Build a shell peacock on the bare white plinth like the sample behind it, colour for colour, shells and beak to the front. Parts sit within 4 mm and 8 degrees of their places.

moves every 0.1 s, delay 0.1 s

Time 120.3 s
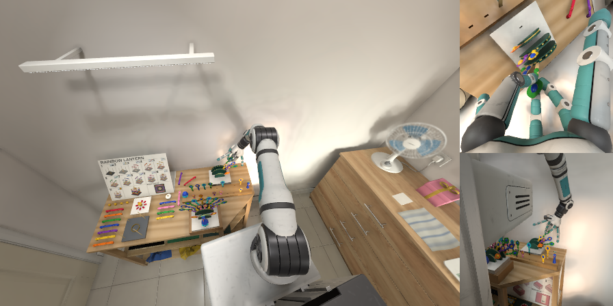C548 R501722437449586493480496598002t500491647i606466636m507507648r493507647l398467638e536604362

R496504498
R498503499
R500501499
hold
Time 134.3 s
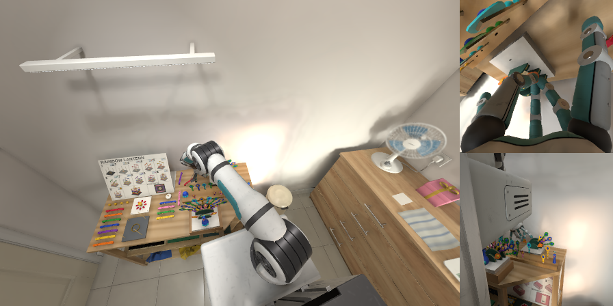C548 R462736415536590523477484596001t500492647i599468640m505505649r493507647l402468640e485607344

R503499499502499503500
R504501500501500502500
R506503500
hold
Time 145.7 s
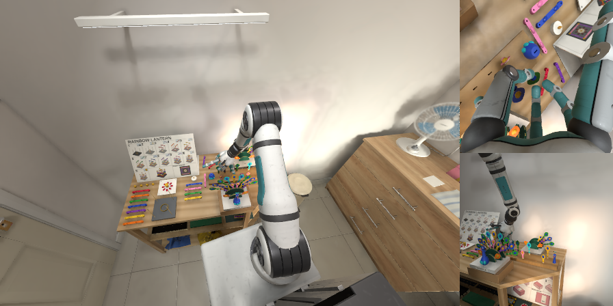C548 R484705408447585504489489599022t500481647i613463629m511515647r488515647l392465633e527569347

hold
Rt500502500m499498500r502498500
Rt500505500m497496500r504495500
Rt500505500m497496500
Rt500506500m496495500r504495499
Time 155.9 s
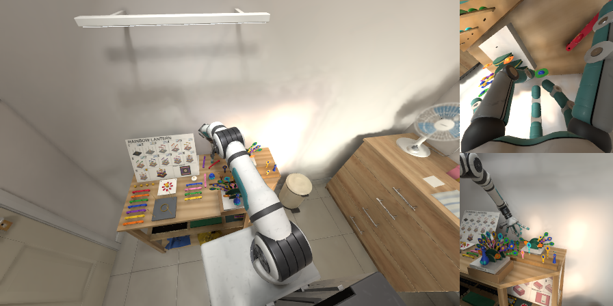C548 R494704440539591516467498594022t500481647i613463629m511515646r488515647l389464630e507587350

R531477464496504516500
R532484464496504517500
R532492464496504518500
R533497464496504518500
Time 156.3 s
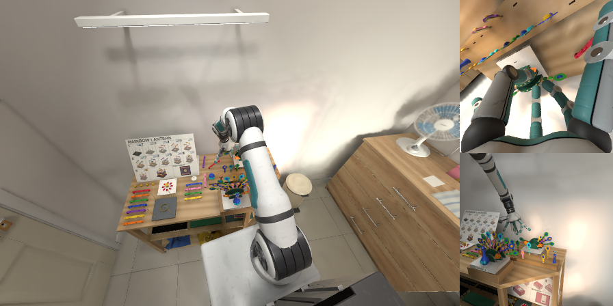C548 R504696427520597511472495596022t500481647i613463629m511515646r488515647l389464631e516570345

R533505463496504518500
R533512463496504517500
R531520464497503516500
R528525467497503514500
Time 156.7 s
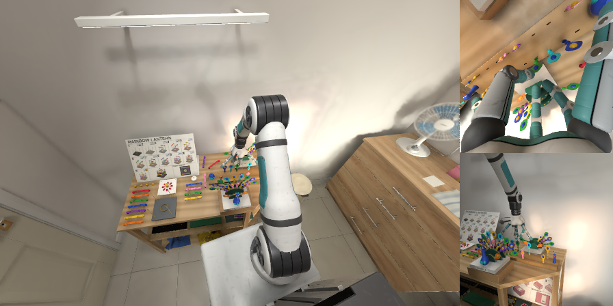C547 R517698412495600505479494598022t500481647i613463629m511515646r488515647l389464631e530560340

R520525475498502510500
R512521484499501506500
R505512492499501503500
hold
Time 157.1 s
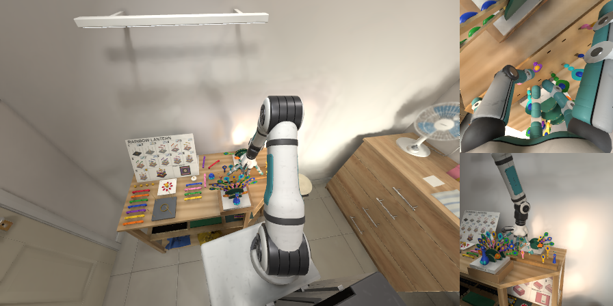C548 R525708401480598503483494598022t500481647i613463629m511515646r488515647l389464631e538562343

hold
hold
hold
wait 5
R500500499
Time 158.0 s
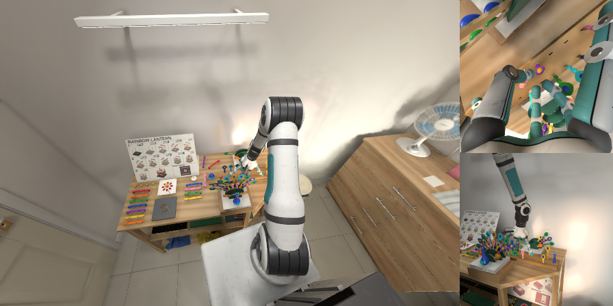C548 R526709401479598502484494598022t500481647i613463629m511515646r488515647l389464631e539563343

hold
R500499499
hold
R499500499
R496505500
R493511500
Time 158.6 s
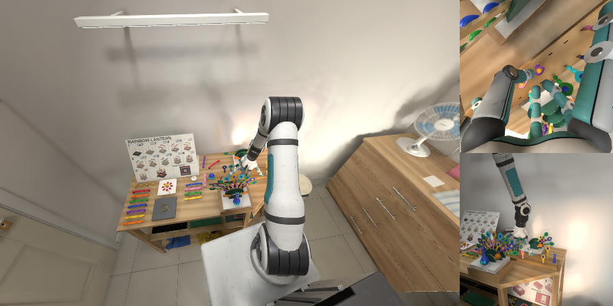C548 R526709401479598502484494598022t500481647i613463629m511515646r488515647l389464631e539563343

R493516500
R494517500
R496517499
R497515499
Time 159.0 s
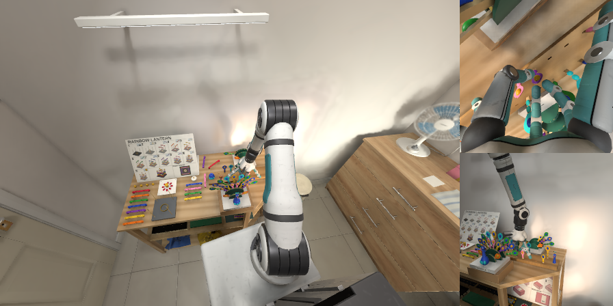C548 R523716401479598502484495599022t500481647i613463629m511515646r488515647l389464631e537567347

R498509499
hold
hold
Rt500502500m499499500r502498500
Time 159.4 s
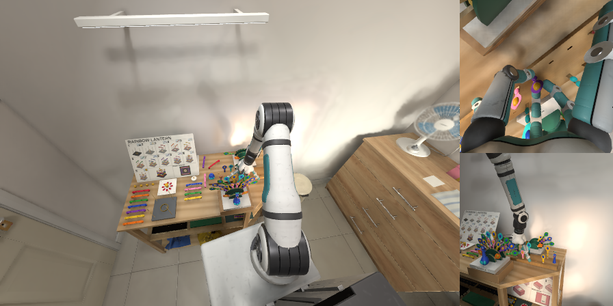C548 R522720401479598502484495598022t500481647i613463629m511515646r488515647l389464631e537570349

Rt500505500m497496500r504496500
Rt500505500r504496500
Rt500505500m497496500r504495500
Rt500505500m497496500r503495500
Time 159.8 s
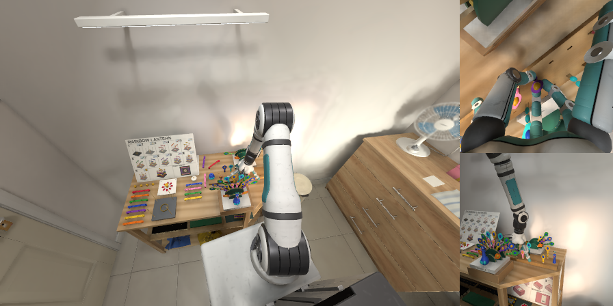C548 R522720401479598502484495598013t500486647i613463629m509512647r492512647l389464631e537570349

Rt500505500m497496500r503495500
Rt500505500m497495500r504494501
Rt500505500m496495500r505494501
Rt500501500m495494502r503496500
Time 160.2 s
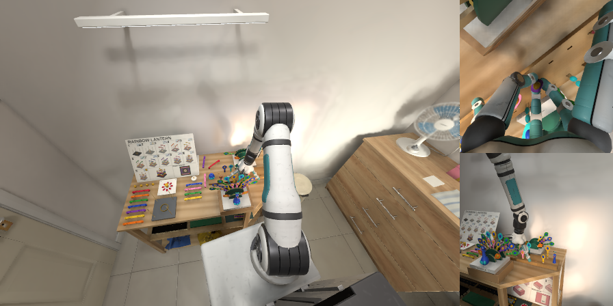C548 R522720401479598502484494598004t500491647i613463629m507508648r494508650l389464631e537570349

Rt500503497m496496498r505494495l499500499
Rt500505496i496501503m495496494r506493493l501501501
Ri494502505r506494494l503501503
Ri494502505l504501503
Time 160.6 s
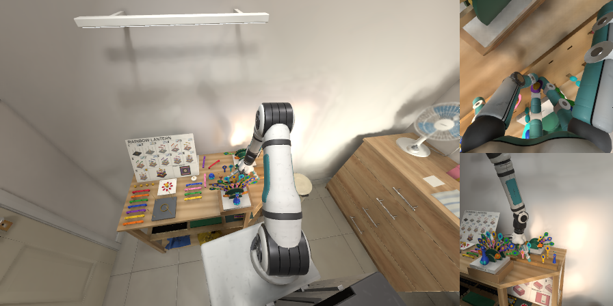C548 R522720401479598502484494598002t500492646i610464631m507506649r494507649l391465633e537570349

Ri494502505l503501503
Ri494502505
R500498499i494502504l504501503
R500489499
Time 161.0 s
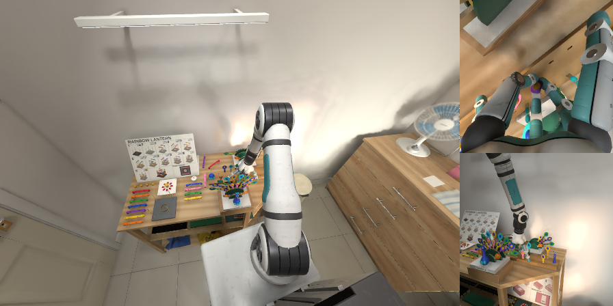C548 R522720401479598502484494598002t500492646i603466637m507507647r494507649l394466636e537570349

R500479499t500504498i497501502r505493496
R499470503500500498500i497501502l502501501
R497464507500500495500t500503499i499500501m496498498r505495497
R494458513501500491500i501500500
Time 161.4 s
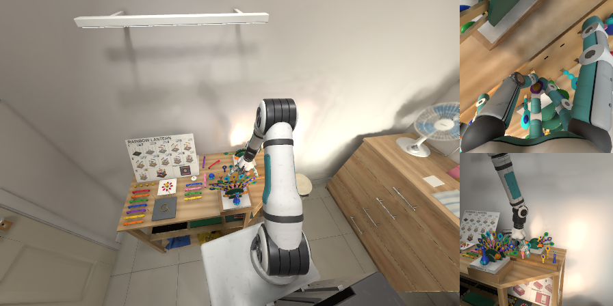C548 R521711402481598502483495598002t500492646i599468640m507507647r494506649l398467638e536565345

R492455517501500488500i502499499l501500500
R490455522502500486500
R489457526502500484500i502499498l499500500
R487463531502500483500t500504498m496497497r505494496l499500500
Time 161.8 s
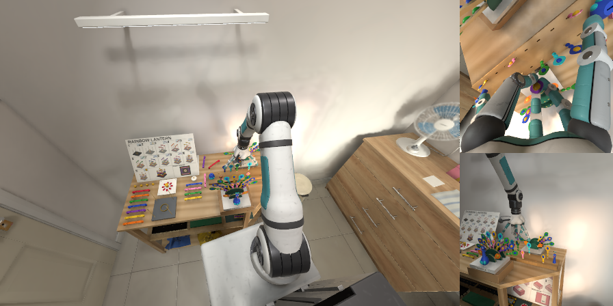C547 R518692410498600505482495598002t500492647i600467639m507507647r494507649l400467639e531557338

R485472536502500483500i500500499r506494496l501500501
R485487539502500484500i498501501
R485501539502500484500i497501502
R486518537502500484500l502501501
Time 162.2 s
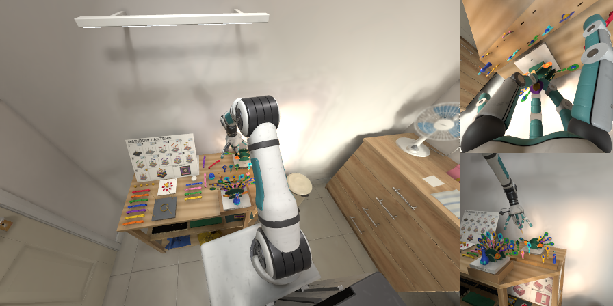C547 R512683426523597508481497598002t500492647i600467639m507507647r494507649l399467639e522561340

R487529534503500485500
R491536527503500487500
R495535521502499489500i499501501l501500501
R498531514501499492500
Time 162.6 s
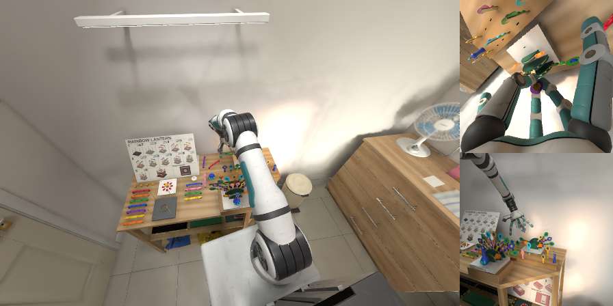C548 R508695439542590510481498598002t500492647i598468640m507507647r494506649l401468640e512582350

R500525510501500494500
R501519507501500496500
R502515504t500503498i501499499r505495496l499500499
R502508501501499499500i502499498l498499498
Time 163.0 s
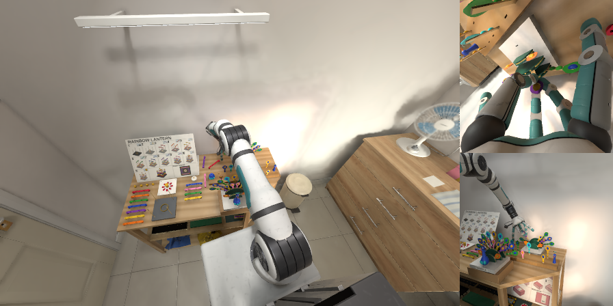C548 R507706444550586511481498598002t500492647i598468641m507507647r494506649l402468641e508599355

R502502500i503499498l497499498
hold
hold
hold
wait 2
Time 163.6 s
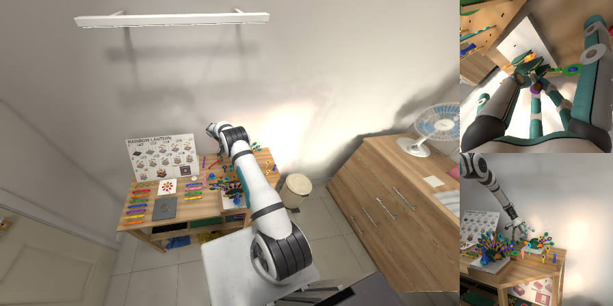C548 R507707444550586512480498598002t500492647i601467639m507507647r494506649l399467639e508600355

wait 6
R502499499
hold
hold
hold
R501499500499499500500
R501499500499498499500
R501500499498497498500
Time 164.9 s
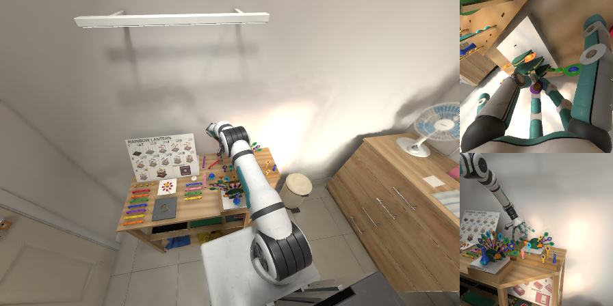C548 R508707444550586512480498598002t500492647i601467639m507507647r494506649l399467639e508600355

R501500499498497498500
R501500499498497499500
R501500500498496499500
R502500499498496499500
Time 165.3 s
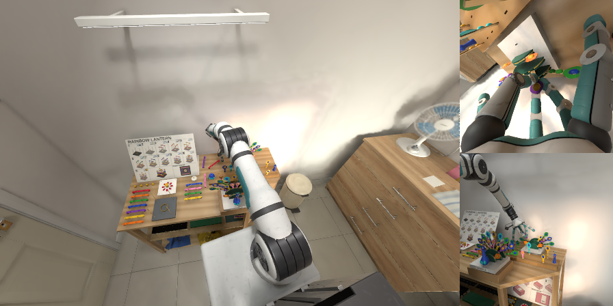C548 R508707444552585512475502597002t500492647i601467639m507507647r494506649l399467639e508601355

R502500499498497498500
R502500500499498498500
R503501500499498499500
R505503499
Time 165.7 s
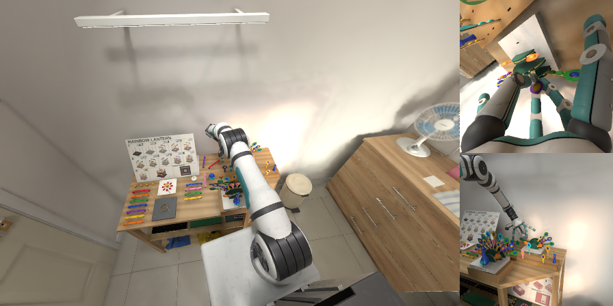C548 R508707444554584512471505596002t500492647i601467639m507507647r494506649l399467639e507602355

R506504499
R505503500
hold
R501499499
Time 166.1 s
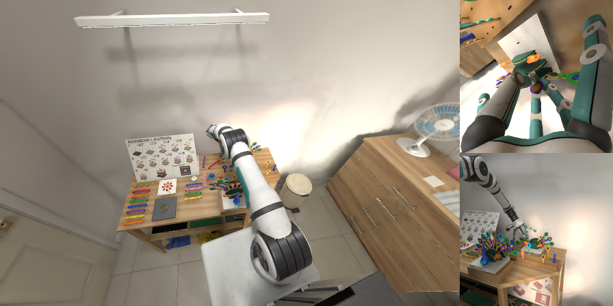C548 R510709444554584512470506595002t500492647i601467639m507507647r494506649l399467639e508603356

hold
hold
hold
R503502500500499500500
R506504500
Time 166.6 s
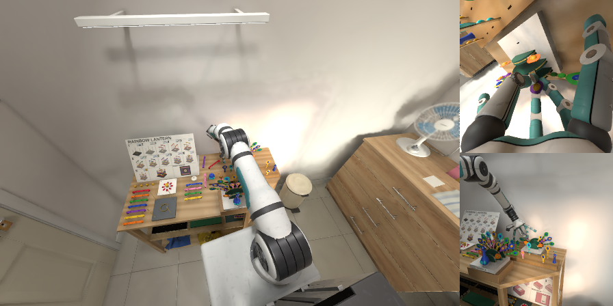C548 R510709444554584512470506595002t500492647i601467639m507507647r494506649l399467639e508603356

R507506500
R507505500500499500500
hold
R502500499500500500500
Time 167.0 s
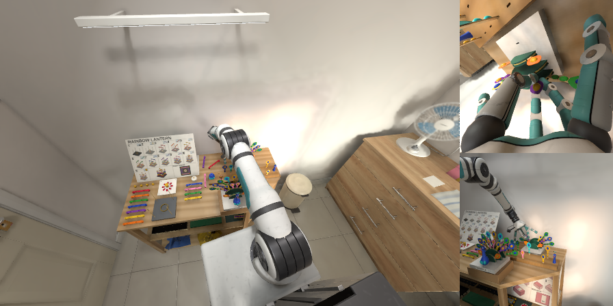C548 R512712445554583513468506595001t500492647i601467639m507507647r494506649l399467639e509604356

hold
hold
R502499499
hold
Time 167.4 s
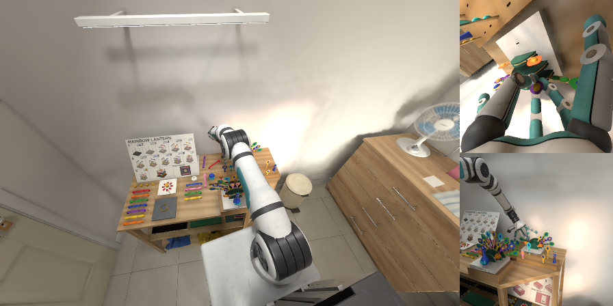C548 R512712445554583513469506595001t500492647i601467639m507507647r494506649l399467639e509604356

hold
hold
Rt500501499m498499499r503497498
Rt500499500m499500500r500499500
Rm500501500r499501499
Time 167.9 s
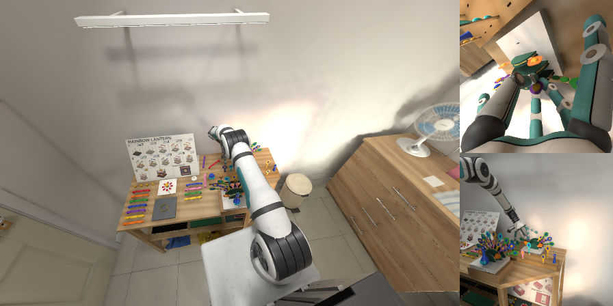C548 R512712445554583513469506595002t500492647i601467639m507507647r494506649l399467639e509604356

Rm501501500
Rt500499500m501501500r500501499
Rm501502500r499502500
Rt500494500i501500499m502504500r497505500l499500499
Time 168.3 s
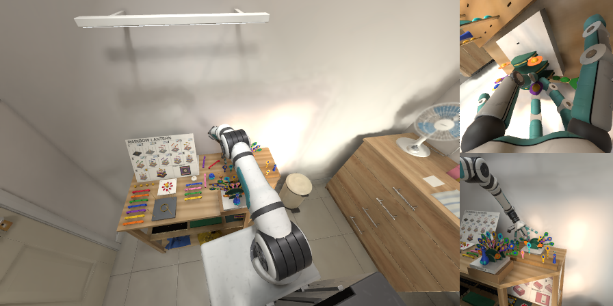C548 R512712445554583512469506595005t500490647i601467639m508508647r493507648l399467639e509604356

Rt500492500i506498496m503507500r495508499l494498495
Rt500492500i509497493m503507500l491497493
Ri509497493m502504500l491497493
Rt500498500i506498495m501502500r499502500l494498495
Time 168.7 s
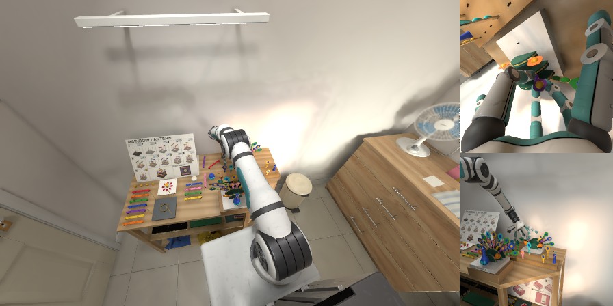C548 R512712445554583512469506595018t500483647i606466635m511513647r489513647l394465635e509604356

Rm500501500l497499497
Ri501499499
Ri501500499
Rl499500499
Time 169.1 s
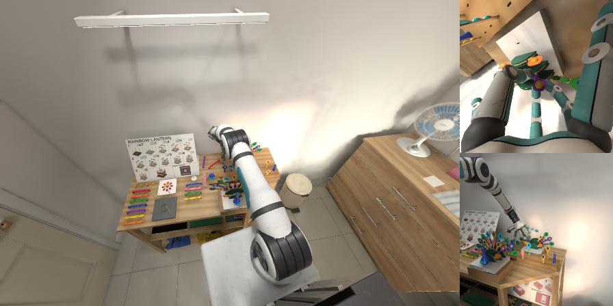C548 R512712445554583513469506595022t500481647i612463630m511515647r488515647l388463630e509604356

hold
Ri502499498
R498495499i502499498
R494487497
R488478496500500501500
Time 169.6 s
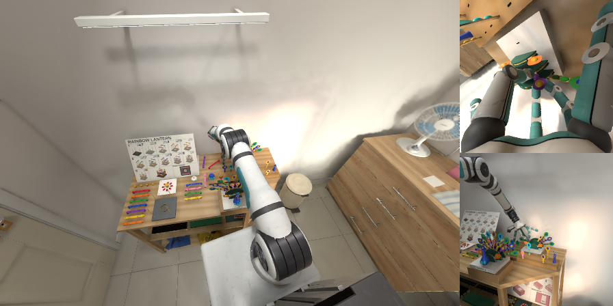C548 R511711444554583513469506595022t500481647i613463629m511515647r488515647l387463629e509604356

R483471495499501503500
R482469493499501508500
R485469488498502514500
R489472484497503518500
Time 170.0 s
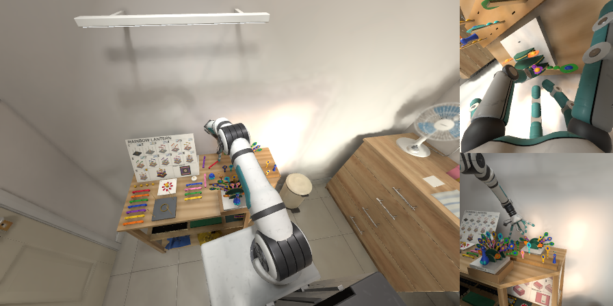C548 R504699442547588511469505595022t500481647i613463629m511515647r488515647l387463629e508595354

R492477481497503519500
R495482479497503519500
R498485478497503519500
R500489477497503519500
